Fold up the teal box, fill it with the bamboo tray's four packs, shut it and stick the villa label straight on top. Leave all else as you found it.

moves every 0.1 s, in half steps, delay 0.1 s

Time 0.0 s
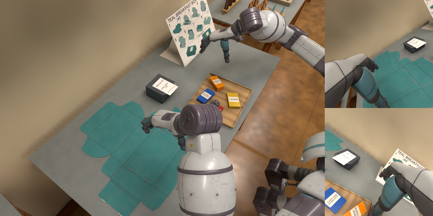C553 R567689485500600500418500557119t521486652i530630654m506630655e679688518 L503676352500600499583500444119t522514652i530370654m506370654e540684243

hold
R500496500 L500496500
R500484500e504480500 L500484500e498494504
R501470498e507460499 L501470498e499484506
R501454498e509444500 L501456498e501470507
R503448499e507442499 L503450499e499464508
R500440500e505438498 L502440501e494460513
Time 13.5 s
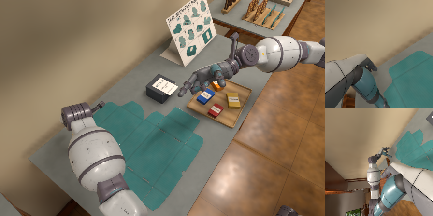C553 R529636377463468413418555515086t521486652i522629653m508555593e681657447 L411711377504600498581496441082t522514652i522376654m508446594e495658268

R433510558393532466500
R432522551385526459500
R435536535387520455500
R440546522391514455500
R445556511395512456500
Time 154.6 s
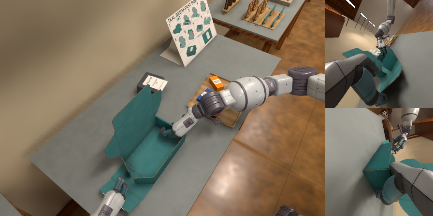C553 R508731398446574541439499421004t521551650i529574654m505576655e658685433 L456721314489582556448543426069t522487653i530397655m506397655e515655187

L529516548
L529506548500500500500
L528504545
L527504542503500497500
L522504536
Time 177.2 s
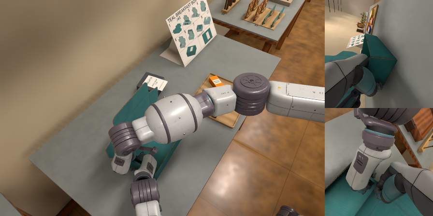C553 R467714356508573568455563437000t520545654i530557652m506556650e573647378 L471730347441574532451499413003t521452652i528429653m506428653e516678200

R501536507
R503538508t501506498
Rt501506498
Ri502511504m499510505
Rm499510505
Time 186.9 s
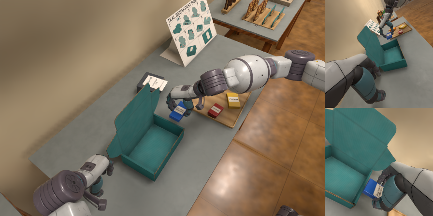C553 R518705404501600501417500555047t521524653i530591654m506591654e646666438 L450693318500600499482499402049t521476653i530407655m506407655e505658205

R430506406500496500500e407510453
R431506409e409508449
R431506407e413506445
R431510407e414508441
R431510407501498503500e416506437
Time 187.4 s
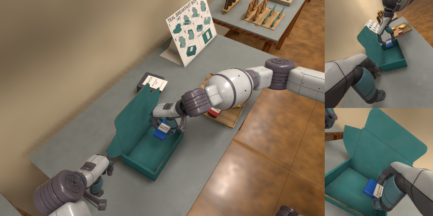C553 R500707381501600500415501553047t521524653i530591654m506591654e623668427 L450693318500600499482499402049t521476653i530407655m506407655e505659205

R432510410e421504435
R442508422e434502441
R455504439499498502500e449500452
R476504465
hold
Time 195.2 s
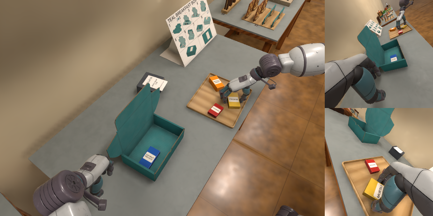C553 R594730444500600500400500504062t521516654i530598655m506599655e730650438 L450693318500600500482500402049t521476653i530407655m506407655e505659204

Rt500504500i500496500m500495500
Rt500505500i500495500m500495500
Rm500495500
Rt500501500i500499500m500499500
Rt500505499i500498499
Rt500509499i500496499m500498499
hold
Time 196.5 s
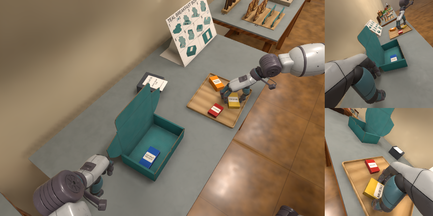C553 R594730444500600500400500504053t521520653i530593655m506594654e730650438 L450693318500600500482500402049t521476653i530407655m506407655e505659204

R499444497
R488416493500502500500
R473412482500504500500
R446430463500510500500
R425458448500514500500e431520522
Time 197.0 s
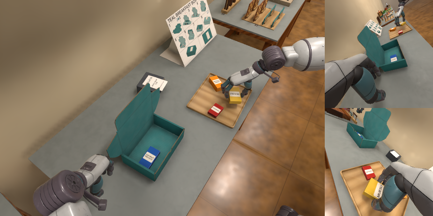C553 R592716442500600500400500505053t522520653i530593655m506594654e730647439 L450693318500600500482500402049t521476653i530407655m506407655e505659204

R410480437498516499500e411532524
R405484437500518500500e401536522
R408486436500518500500e394542517
R409486434502518501500e390540513
R408484436502518501500e385538509
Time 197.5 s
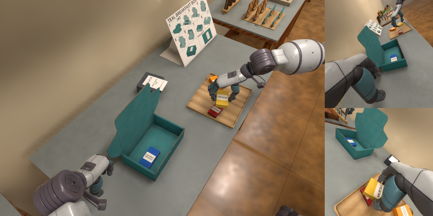C553 R570710428500600499402501520053t522520653i530593655m506594654e709655445 L450693318500600499482499402049t521476653i530407655m506407655e505659205

R408486436500518500500e381534503
R408486436500518500500e379532498
R408486436502516501500e377528492
R408488436502516501500e376526485
R407490438502516501500e374522478
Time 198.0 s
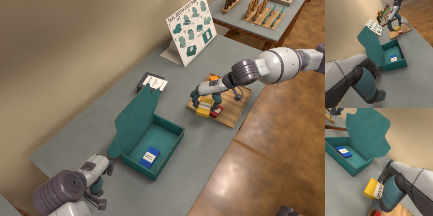C553 R549706413500600499406500534053t522520653i530593655m506594654e678664445 L450693318500600499482499402049t521476653i530407655m506407655e506658205

R406492440500514500500e377518473
R406500440500512500500e379518467
R404504441502510501500e383514462
R403506443502510501500e388512458
R404510445502508501500e394510452
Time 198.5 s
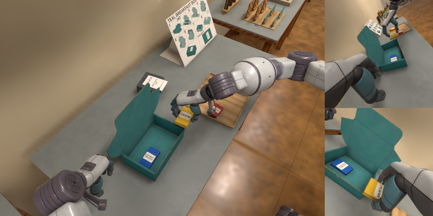C553 R523705397501600499411501546053t522520653i530593655m506594654e647668438 L450693318500600499482499402049t521476653i530407655m506407655e505659205

R408514447500508500500e402510451
R419510456501506503500e418506453
R436510466501504503500e438504462
R464504482
hold
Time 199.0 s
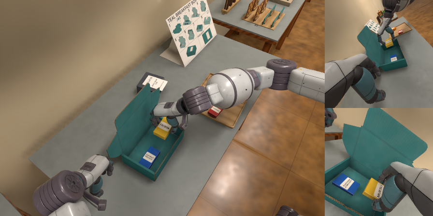C553 R501707385501600500414501551053t522520653i530593655m506594654e624670427 L450693318500600499482500402049t521476653i530407655m506407655e505658205

hold
R502500501
hold
hold
hold
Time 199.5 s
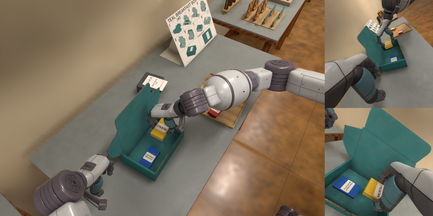C553 R499708384500600500414500552053t522520653i530593655m506594654e623670426 L450693318500600500482500402049t521476653i530407655m506407655e506658205

R500500500
hold
R498500499
hold
hold
hold
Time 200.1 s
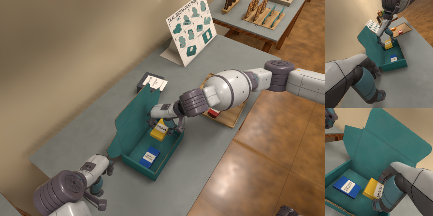C553 R499708384500600500414500552053t522520653i530593655m506594654e622670426 L450693318500600500482500402049t521476653i530407655m506407655e506658204

R502522501
R503544499
R503568499
R501574498e510532491
R503574499e512530492
R503566499e510528491
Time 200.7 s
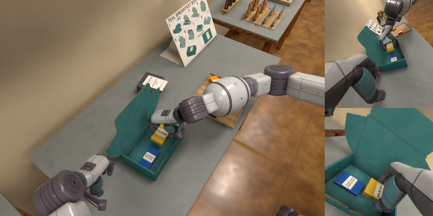C553 R499720384500600500414500551053t522520653i530593655m506594654e624676424 L450693318500600500482500402049t521476653i530407655m506407655e506659204

R500546500499502502500e508520492
R501532498t500506499i500496499m500498499
R500514500t500502500i500499500m500499500
Rt500499500i500501500m500501500
hold
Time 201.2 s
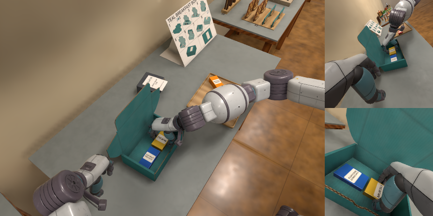C553 R500731383500600500415500552054t522519653i530594655m506594654e626680422 L450693318500600500482500402049t521476653i530407655m506407655e506659204

R500500500i500501500m500501500
Rt500499500i500501500m500501500
Rt500497500i500503500m500503500
Rt500493500i500507500m500507500
Rt500496500
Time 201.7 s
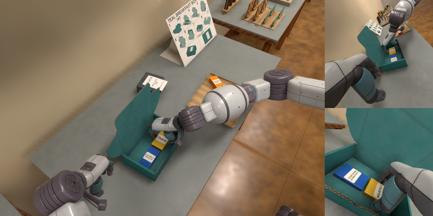C553 R500731384500600500415500552061t521516653i530597655m506597655e626681422 L450693318500600500482500402049t521476653i530407655m506407655e505659204

hold
Rt500501500
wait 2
R500472500
R500442500
R500410500
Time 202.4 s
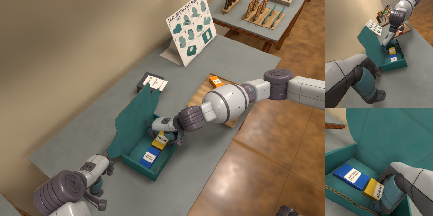C553 R500730383500600500415500552068t521514653i530602655m506602655e626680422 L450693318500600500482500402049t521476653i530407655m506407655e506659204

R507402503e489452519
R528406516
R554424532
R580456546
R596478555499502497500e588488549
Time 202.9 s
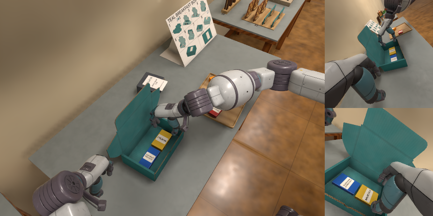C553 R505707386499600500415499552068t521514653i530602655m506602655e628671429 L450693317501600500482500402049t521476653i530407655m506407655e506659204

R602494557499504497500e599490548
R601494559e604490543
R598496560501504498500e606492537
R598498565499506497500e607488534
R596500566499508497500e608486527
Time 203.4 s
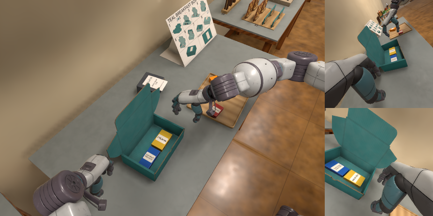C553 R529703400499600500416499554068t521514653i530602655m506602655e653668440 L450693318500600500482500402049t521476653i530407655m506407655e506659204

R595502567498510499500e610484522
R596504566500510500500e610484517
R593510567501510498500e610482513
R588526562499508497500e607488505
R580540557498508499500e601490498
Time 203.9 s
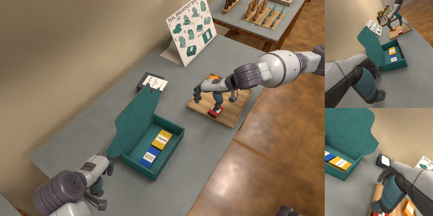C553 R554704416499600500421499561068t521514653i530602655m506602655e681665445 L450693318501600500482500402049t521476653i530407655m506407655e506659204

R567552547500506500500
R548544534500504500500
R527528518
R509510508501502498500
hold
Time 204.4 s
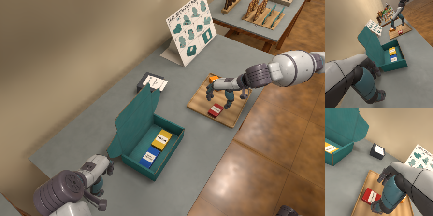C553 R569714427499600499423500564068t521514653i530602655m506602655e700664444 L450693318500600500482500402049t521476653i530407655m506407655e506659204

hold
hold
R499526502
R500552504
R501570503500502500500
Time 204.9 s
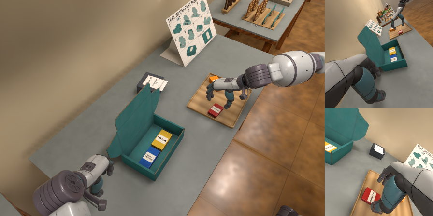C553 R569715427500600500424500565068t521514653i530602655m506602655e700664444 L450693318500600500482500402049t521476653i530407655m506407655e505659205

R499564502t500502500i500498500m500498500e503520493
R498546499i500499500m500499500
R499524502t500506500i500497500m500498500
R502512501t500502500m500497500
R502510501t500504500i500495500m500495500
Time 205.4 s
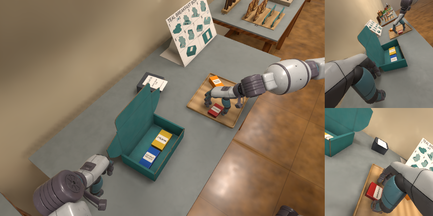C553 R569728428500600500424500565064t521516653i530601655m506601655e700669442 L450693318500600500482500402049t521476653i530407655m506407655e505659204

R500508500t500504500i500495500m500495500
R498506499t500501500i500499500m500499500
R500504500t500505500i500497500m500498500
Rt500501500i500498500
Rt500502500i500497500
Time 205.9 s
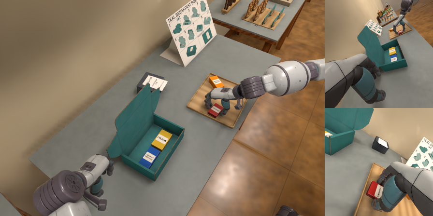C553 R569730428500600500424500565055t522521653i530596655m506596655e701670441 L450693318500600500482500402049t521476653i530407655m506407655e505659204

Rm500499500
Rt500504500i500495500m500496500
Rt500504500i500494500m500495500
Rt499500500i500498500m500495500
Rt500502500i500498500m500500499
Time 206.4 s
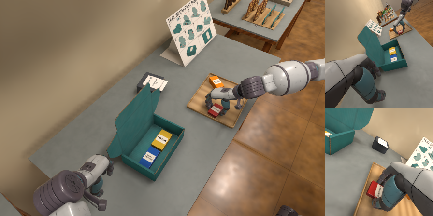C553 R569730428500600500424500565047t522523654i530590655m506591655e701670441 L450693318500600500482500402049t521476653i530407655m506407655e505659204

Rt500507499i500497499m500500499
Rt501511499i500495499m500499500
Rt501509499m500498500
Rt501509499i500493499m500496500
hold
Rm500497499
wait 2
R500472500
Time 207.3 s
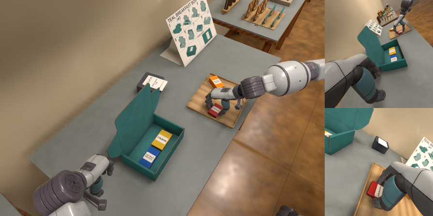C553 R569730428500600500424500565045t522525654i530590655m506591654e701670441 L450693318500600500482500402049t521476653i530407655m506407655e505659204

R496440498
R484412491500498500500
R470410478498496499500e459474515
R441426459500494500500e426484514
R420452443500492500500
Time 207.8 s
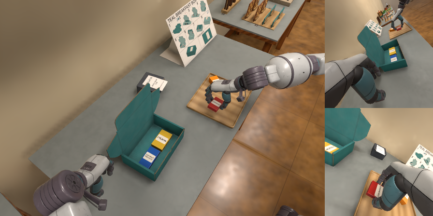C553 R565713425499600500423500564045t522525654i530590655m506591654e697666443 L450693318500600500482500402049t521476653i530407655m506407655e505659205

R408472432501490498500
R405476433500490500500
R404478430500490500500e383510488
R407482429500492500500e385506483
R407484429502492501500e386506477
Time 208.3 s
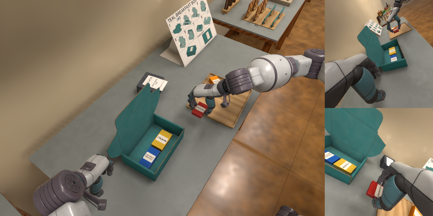C553 R541706408500600500418500558045t522525654i530590655m506591654e670668443 L450693318500600499482499402049t521476653i530407655m506407655e505659205

R409490428500494500500e389510469
R409494423499494502500e391508466
R410496422499496502500e393506460
R412502421e396508453
R412504421502498501500e399506447
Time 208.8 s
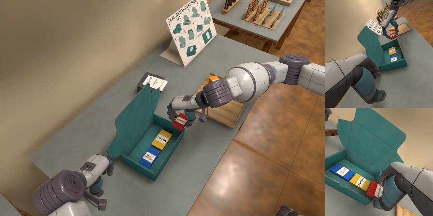C553 R518704390500600499416501554045t522525654i530590655m506591654e641670435 L450693318500600499482499402049t521476653i530407655m506407655e505659205

R414508421e402506444
R415508419499498502500e405504441
R415510419499498502500e410504437
R416506422e415500435
R427506433e428498440
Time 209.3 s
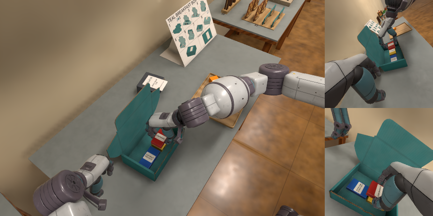C553 R496707370501600500415501552045t522525654i530590655m506591654e616671421 L450693318500600499482499402049t521476653i530407655m506407655e505659205

R443504447e445498452
R467504470
hold
hold
R503500503499498502500
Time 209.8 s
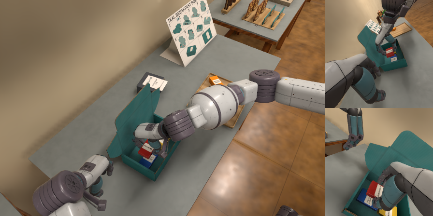C553 R486707361500600500415500552045t522525654i530590655m506591654e603670410 L450693318500600500482500402049t521476653i530407655m506407655e505659205

hold
R500500500
R498514499
R500540500
R500564500
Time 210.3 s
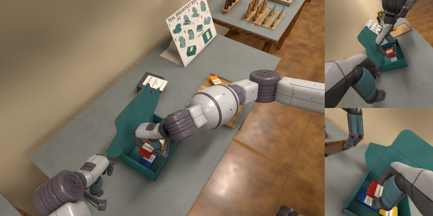C553 R486709361500600500414500552045t522525654i530590655m506591654e604671411 L450693317500600500482500402049t521476653i530407655m506407655e505659204

R502576501e512530492
R500570500
R500550500
R500528500500500500500t500504500i500497500m500499500
Rt501500500i500499500m500499500
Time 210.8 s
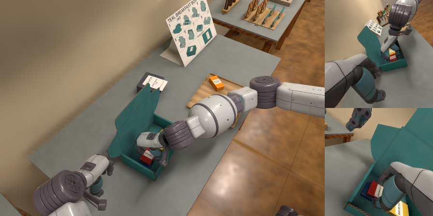C553 R486725361500600500414500552046t522525654i530590655m506591654e607678409 L450693318500600500482500402049t521476653i530407655m506407655e506659204

R501502498t500499500i500501500m500501500
hold
Ri500501500m500502500
Rt500499500i500501500
Rt500495500i500506500m500505500
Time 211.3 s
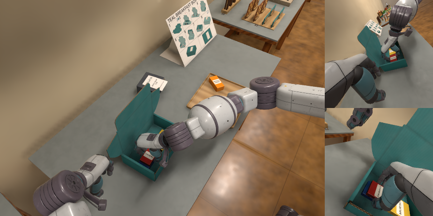C553 R486726361500600500414500552049t522523654i530592655m506593654e607679408 L450693318500600500482500402049t521476653i530407655m506407655e506659204

Rt500494500i500507500m500506500
Rm500504500
Rt500499500i500502500
hold
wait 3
R500474500
